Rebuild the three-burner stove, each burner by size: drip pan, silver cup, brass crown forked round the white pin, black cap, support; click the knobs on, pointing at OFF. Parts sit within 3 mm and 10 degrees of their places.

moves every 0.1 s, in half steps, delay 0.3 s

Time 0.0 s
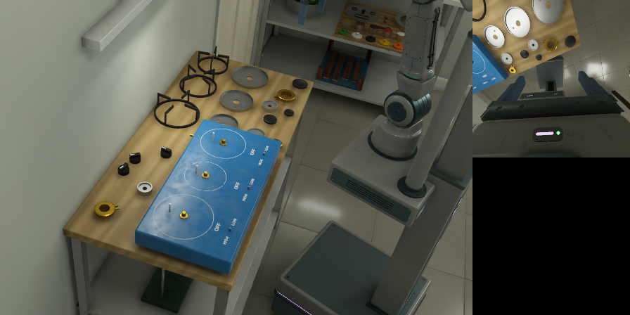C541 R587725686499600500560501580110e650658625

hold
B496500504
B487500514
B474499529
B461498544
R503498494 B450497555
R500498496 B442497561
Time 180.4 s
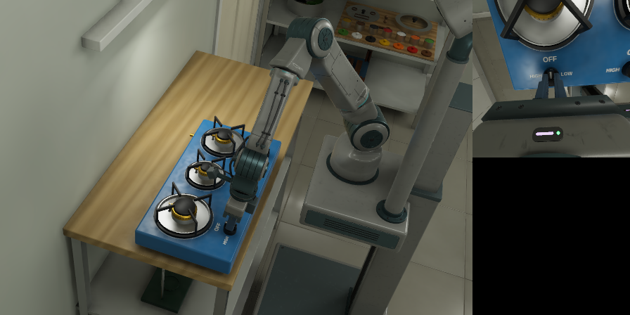C541 R529789507489599503530500595011e566678568

hold
R500526500
R500520500
R500512500
R500504500
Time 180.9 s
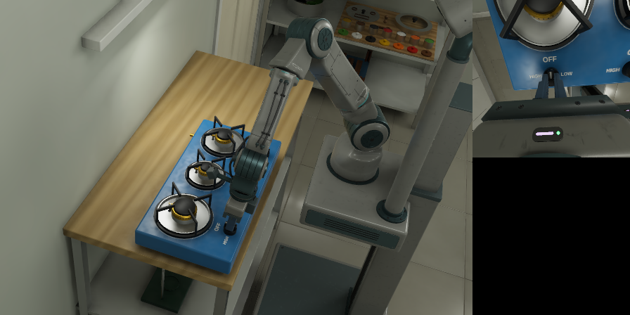C541 R529789507490599503530500595011e566678568

R500498500
hold
hold
R500498500500500500540
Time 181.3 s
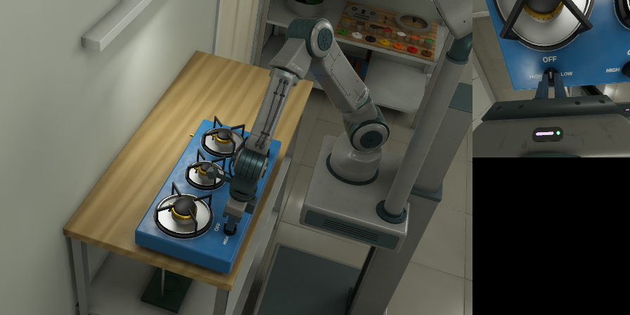C541 R529789507490599503530500595011e566678568

R500498500500500500540
R502498500500500500540
R500500500500500500540
R500500500500500500538
hold
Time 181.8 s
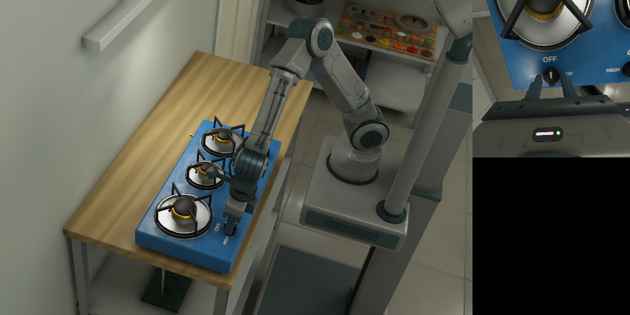C541 R529789507490599503530500595051e566677568

hold
R500492502
R500480500
R500456500
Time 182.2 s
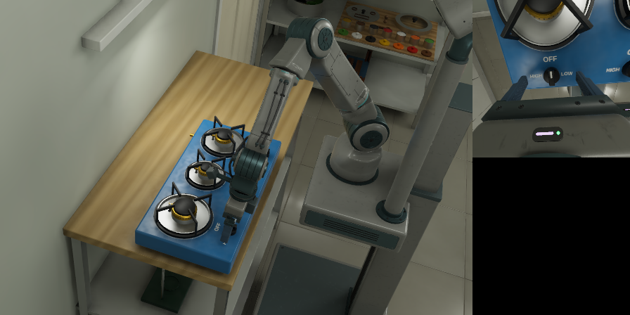C541 R529789507490599503530500595100e566677568

R502434500
R500416502e534474523
R502410504
R507408511500500496500
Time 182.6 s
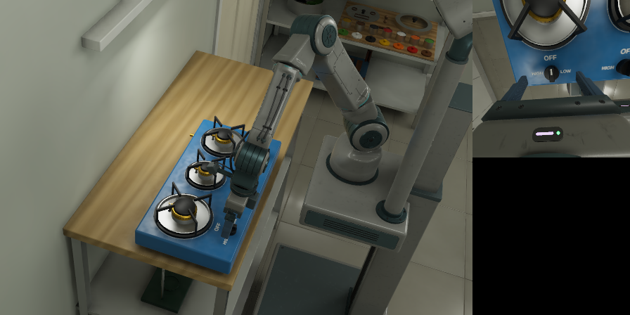C541 R529781507490599503530500595100e570674570

R514408519499500494500
R523418532497500492500
R530434545497500490500
R532462545497500490500
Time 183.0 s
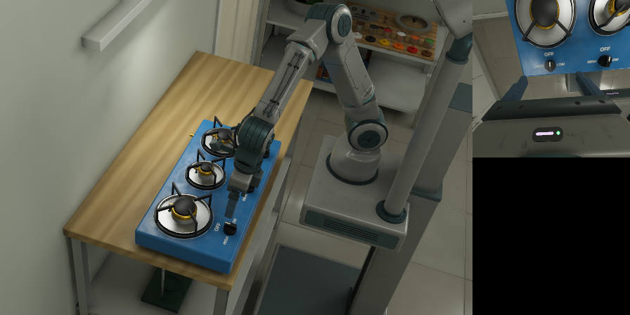C541 R531762509492600502530500595100e580668575

R527484537497500492500
R516500526499500494500
R509508515500500496500
hold
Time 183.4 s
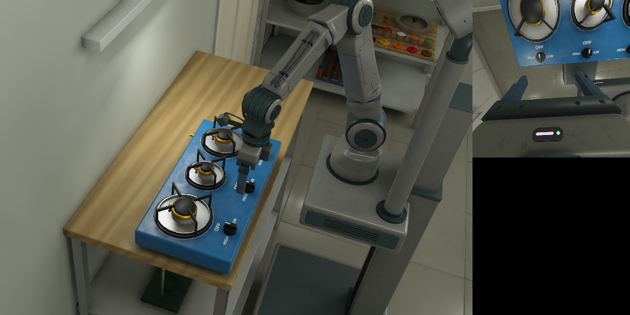C541 R537753518498600500530501595100e591663580

hold
hold
hold
hold
